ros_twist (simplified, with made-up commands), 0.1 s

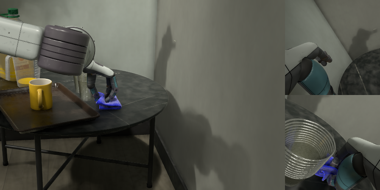R 828 -276 432, 5 -2 -100, 93 -37 6, 8, tips 22 45 152, 30 73 154, 5 73 154. L 790 100 855, 14 0 -99, -99 0 -14, 119, tips 21 14 152, 30 -130 154, 6 -130 154. Camera -138 -1476 1001, 66 67 -34, 72 -69 4

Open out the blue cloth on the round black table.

right_twist: {linear: {x: 0.008, y: -0.006, z: 0.012}, angular: {x: 0.06, y: 0.05, z: 0.00}}
right_gripper: {position: 0.009}
right_thumb: {thumb_x: 0.000, thumb_y: 0.000, thumb_z: 0.000}
right_index: {index_x: 0.000, index_y: 0.000, index_z: 0.000}
right_middle: {middle_x: 0.000, middle_y: 0.009, middle_z: 0.012}
left_twist: {linear: {x: 0.000, y: 0.000, z: 0.000}, angular: {x: 0.00, y: 0.00, z: 0.00}}
left_gripper: {position: 0.119}
left_thumb: {thumb_x: 0.000, thumb_y: 0.000, thumb_z: 0.000}
left_index: {index_x: 0.000, index_y: 0.000, index_z: 0.000}
left_middle: {middle_x: 0.000, middle_y: 0.000, middle_z: 0.000}
